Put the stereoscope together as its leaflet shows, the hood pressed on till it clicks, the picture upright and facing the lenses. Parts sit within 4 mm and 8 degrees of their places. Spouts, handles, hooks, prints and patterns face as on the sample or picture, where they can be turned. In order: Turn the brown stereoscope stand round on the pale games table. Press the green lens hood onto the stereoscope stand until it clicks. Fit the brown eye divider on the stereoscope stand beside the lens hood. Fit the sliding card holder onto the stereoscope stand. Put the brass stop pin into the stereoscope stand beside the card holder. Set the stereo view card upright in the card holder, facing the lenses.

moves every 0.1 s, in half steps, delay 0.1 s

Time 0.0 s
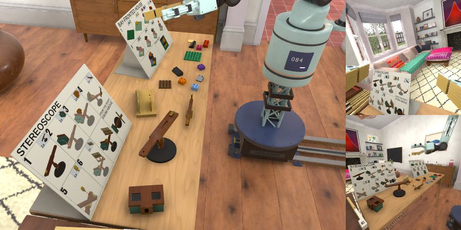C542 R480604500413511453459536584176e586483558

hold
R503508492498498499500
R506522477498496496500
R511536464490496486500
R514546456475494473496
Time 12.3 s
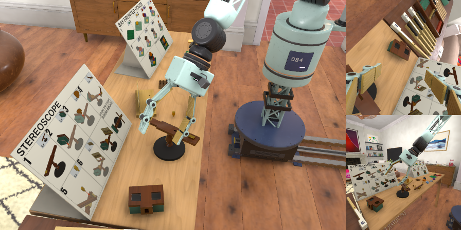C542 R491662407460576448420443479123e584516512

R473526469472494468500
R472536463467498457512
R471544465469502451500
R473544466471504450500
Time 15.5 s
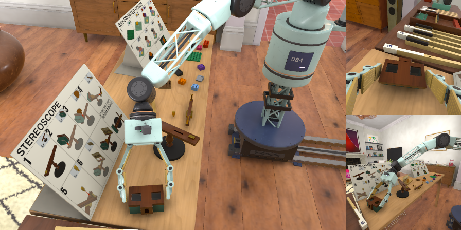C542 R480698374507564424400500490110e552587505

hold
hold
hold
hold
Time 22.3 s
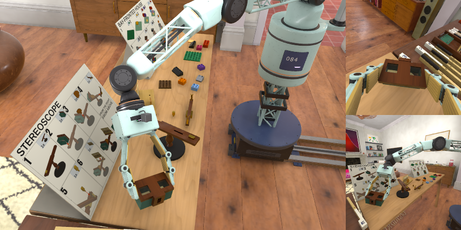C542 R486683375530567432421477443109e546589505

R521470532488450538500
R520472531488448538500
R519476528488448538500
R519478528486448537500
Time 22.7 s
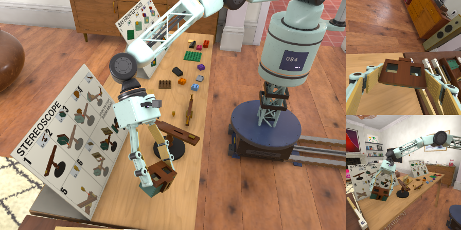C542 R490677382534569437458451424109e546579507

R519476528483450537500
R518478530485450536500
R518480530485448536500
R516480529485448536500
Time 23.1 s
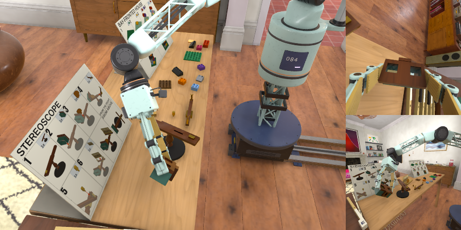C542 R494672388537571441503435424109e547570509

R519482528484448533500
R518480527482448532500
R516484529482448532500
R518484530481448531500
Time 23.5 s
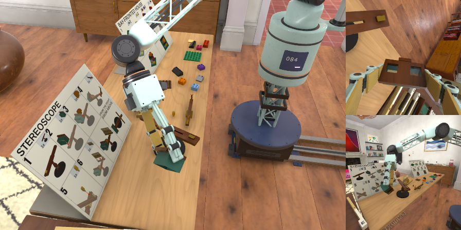C542 R498668394541573445547432444109e548564510

R516482529480448532500
R516482529481446531500
R518484530481446531500
R518486530480446528500
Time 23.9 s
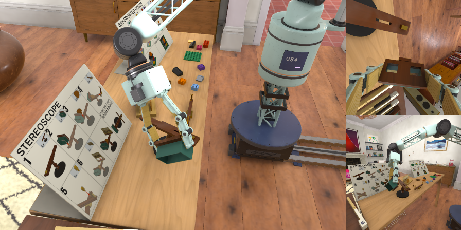C542 R501665400543575450578441479109e550557512

R518484530479446527500
R516488529479446527500
R518486530477446525500
R518486530477448525500
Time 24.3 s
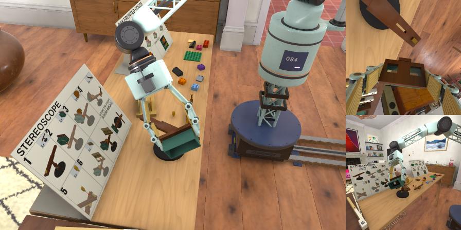C542 R505662406546576455589459522109e551552514

R518488533477446525500
R518490533478444524500
R520490534477444523500
R522492535476444520500
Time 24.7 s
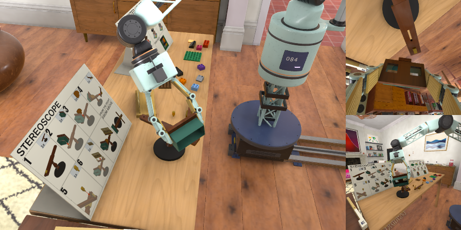C542 R509659413549577460577484562109e552547516

R522496538477448518500
R522510538484458513500
R522522535491470506500
R514528522497484500500
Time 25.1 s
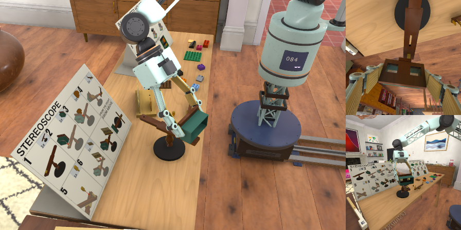C542 R514661421553577465555501584109e552544517

R506524509
R500514500
hold
hold
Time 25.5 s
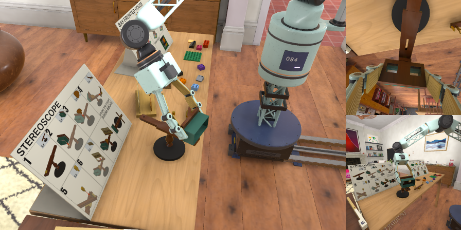C542 R515665422554577467552500585109e551546517

hold
R500500500
R500504500
R501510498500498500500
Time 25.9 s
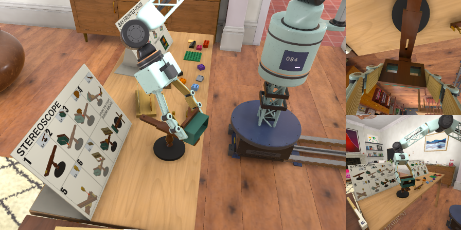C542 R515665422554577466552500585109e551546517

R501510498
R501510498
R500508500
R500508500
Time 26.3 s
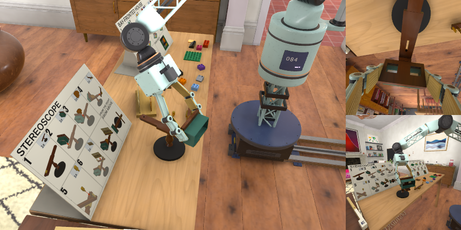C542 R515667422554577467552500586109e551548516

R500508500
R500510500
hold
hold
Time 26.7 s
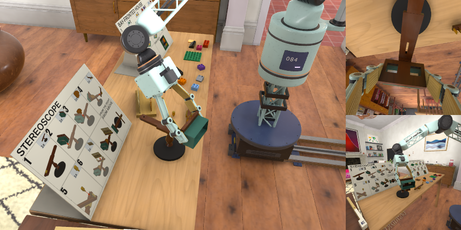C542 R515669422555577467552500586109e551549516

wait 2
R500504500
R500508500
R500512500
R501516498
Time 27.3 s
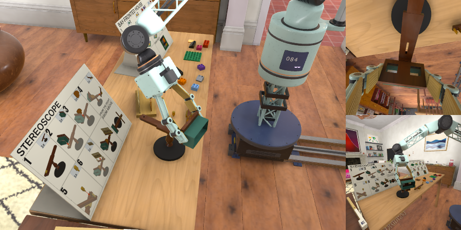C542 R515669422555577467552500586109e550549516

R503518500500500500500
R504522498
R504526498
R504530498
R504534498
R505538496
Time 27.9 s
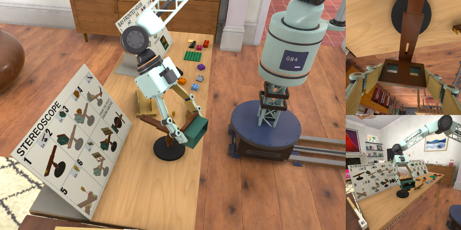C542 R515669422555577467552501586109e550550516

R507540497
hold
R498504499
hold
hold
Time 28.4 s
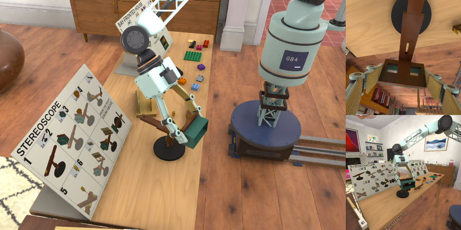C542 R514669422555577466552500585109e550550516

hold
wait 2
R500500500
hold
hold
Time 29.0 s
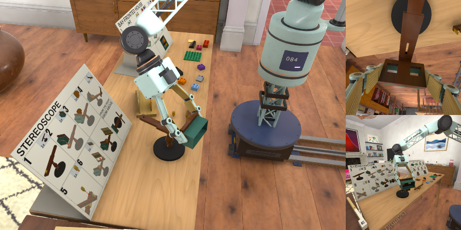C542 R515669422555577466552500586109e550550516

hold
R500500500500500500515
hold
hold
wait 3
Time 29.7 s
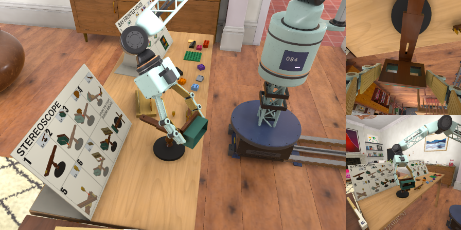C542 R515669422555577466552500586124e550550516

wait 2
R494482505
R486462512
R477444523
R469446537
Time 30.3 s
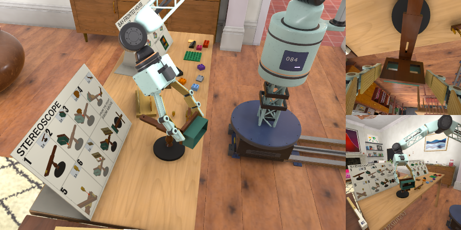C542 R513663424555577466552501586124e550546518

R459458569
R448472601500504500477
R446488618501516498500
R448498622501530498460
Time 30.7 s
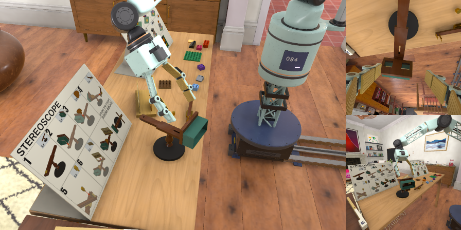C542 R503655440553577464554501584120e546537532

R449506623501542498465
R451510625503548500460
R450514626503552500472
R449516623503554502462
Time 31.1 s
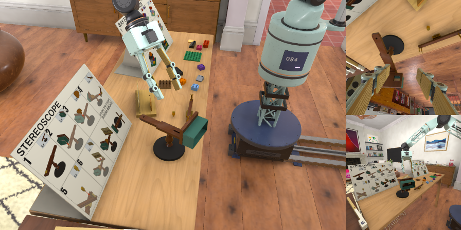C542 R492657467540575448579501562064e544521554

R449522623504556501500
R453526621504552501481
R452534620504544501500
R453538614504534501500
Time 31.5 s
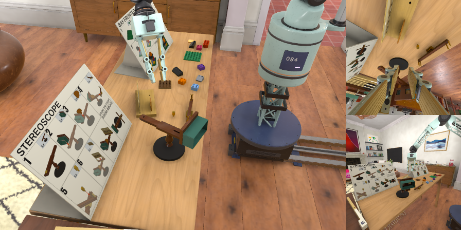C542 R482662494517575436597500525026e544512574

R460546594504520501500
R470546567
R481538531
R492526504
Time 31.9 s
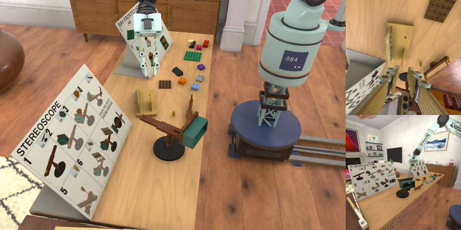C542 R474671512508575435599500513026e538516583

R501514496
hold
hold
hold
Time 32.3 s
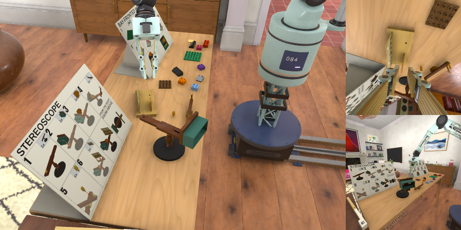C542 R473674512508576436599500513026e538517582

R502518484
R503538465503500500500
R503558448
R504562442
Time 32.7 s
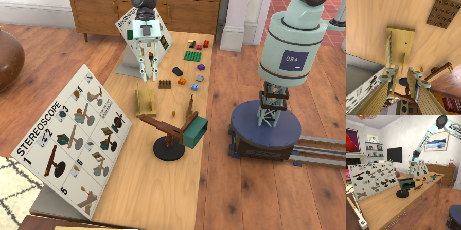C542 R474679507509577437599499513026e535522576

R505560445
R506554453
R504540466
R503528475
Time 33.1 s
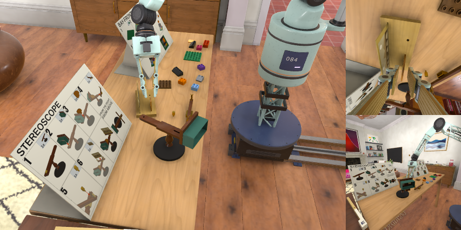C542 R475690497509577437599499514025e533529570

R501520481
R501514488
R499510494
hold
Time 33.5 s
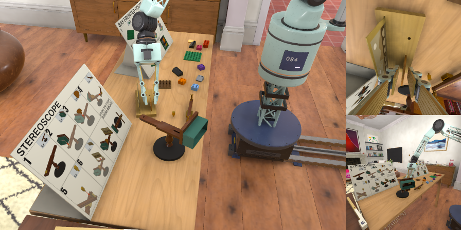C542 R475696492509577437599500513026e531533566

R500500500
R502500501500500500475
R500500500
hold
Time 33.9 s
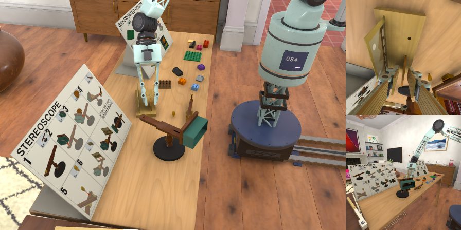C542 R475696492509577437599500513023e531533566

hold
hold
hold
hold
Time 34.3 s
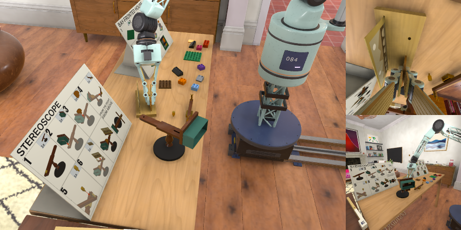C542 R475696492509577437599500513003e531533566

hold
hold
hold
R500484500
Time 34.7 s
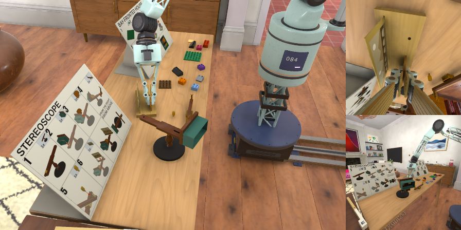C542 R475696492509577437599500513002e531533566

R501466498
R505452493
R508446481500496500500
R518438457501484498500
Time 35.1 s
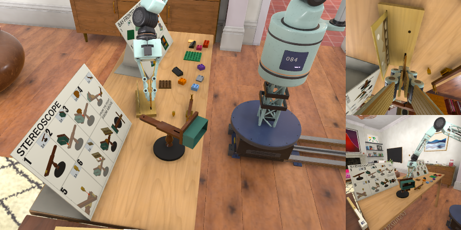C542 R476687491509577437599500514002e535527566

R530430430501472498500
R539432407501460498500
R544436396498454499500
R547444391497450498500
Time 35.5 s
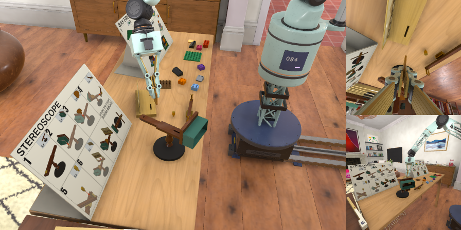C542 R484672473525578443592500539002e541524555

R550450388496448499500
R549458385496448499500
R552464382495448497500
R550476384495452497500
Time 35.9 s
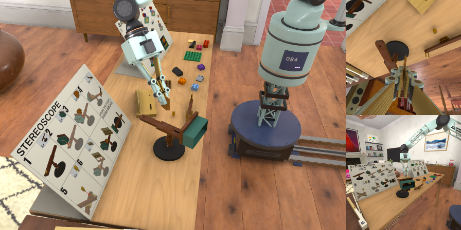C542 R494662449545578457570499571002e544535537

R549490390495458497500
R540512413495472497500
R528532439495486497500
R514534470
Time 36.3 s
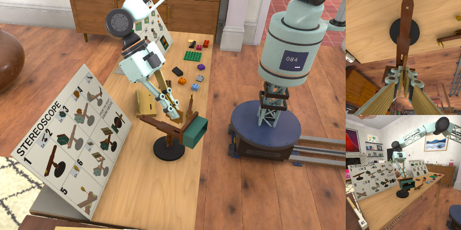C542 R502663430554578469552498586002e545552521

R503526490
R499514502
hold
R500500500
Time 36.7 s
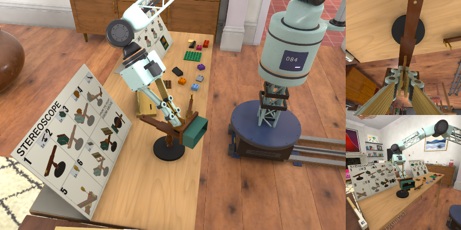C542 R503667429555577466552500585002e544555521

hold
hold
R503504500
R504508498
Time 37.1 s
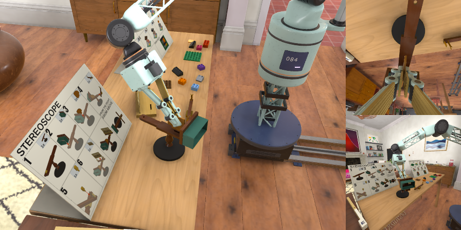C542 R503667429555577467552500585002e544555520

R505510496500498503500
R505508496
R505506496
R504508498
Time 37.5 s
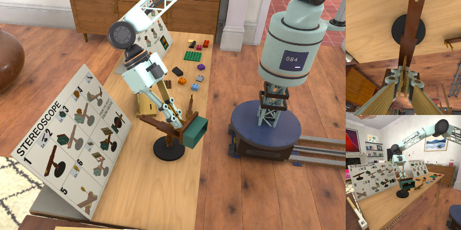C542 R504669428554578467551500586002e545555519

R501508498
R500508500
R500508500
R500510500
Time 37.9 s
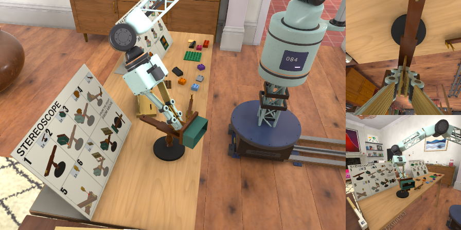C542 R504670428554577467551500586002e545555519

R500512500
R500512500
hold
R498508499
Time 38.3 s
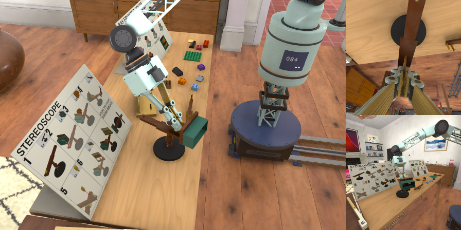C542 R504671428554577467551500586002e545556519

hold
hold
R500508500500500500500
R498512499
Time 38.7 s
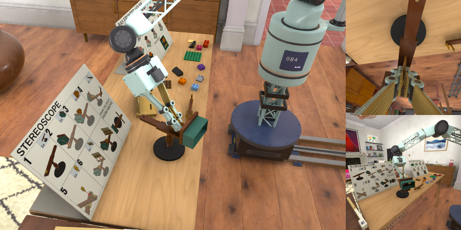C542 R504672428554577467551500586002e545556519

hold
hold
R500508500500500500500
hold
hold
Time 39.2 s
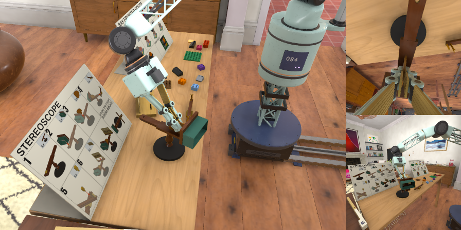C542 R504672428555577468551499586002e544558519

R500504500
R498502499500500500513
hold
R500500500
hold
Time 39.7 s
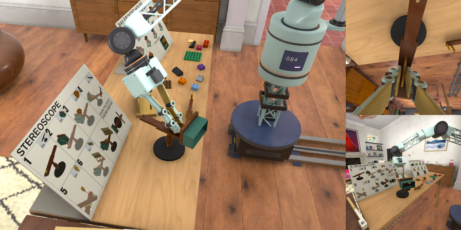C542 R504672428555577468551499586019e544558519

hold
hold
R492480504
R484460513
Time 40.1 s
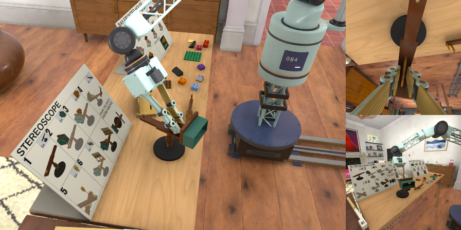C542 R504672428555577468551499586019e544557519

R480444528498506499500
R485446538496512495503
R496462551491524491500
R508486557489534487500
